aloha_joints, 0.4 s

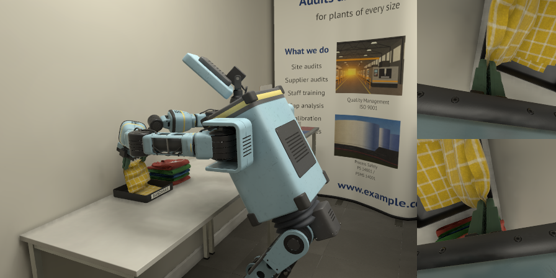R joints 117 11 -88 61 72 -73 -39, 705 -58 164, 42 7 -91, 91 1 42, 3. L joints 116 13 -88 60 74 -70 -42, 711 68 154, 41 -10 -91, -91 0 -41, 3. Torso joints 395. Base. Camera -531 1356 616, 50 -85 -19, -87 -50 -4
[2.032, 0.223, -1.541, 1.054, 1.293, -1.221, -0.725, 0.03, 2.044, 0.200, -1.530, 1.072, 1.257, -1.269, -0.682, 0.03, 0.395, 0.000, 0.000, 0.000]

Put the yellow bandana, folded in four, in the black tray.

[2.005, 0.167, -1.535, 0.920, 1.275, -1.159, -0.796, 0.04, 2.020, 0.144, -1.529, 0.931, 1.232, -1.201, -0.754, 0.03, 0.395, 0.000, 0.000, 0.000]
